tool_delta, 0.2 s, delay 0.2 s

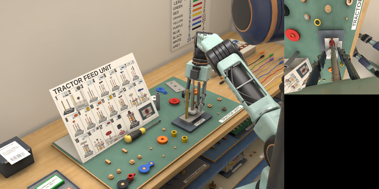R 184 863 1325, -14 96 -23, 86 0 -50, 47. Base. Camera 1748, -2 52 86, 100 4 0

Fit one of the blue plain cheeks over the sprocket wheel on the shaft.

R500500500500500500513
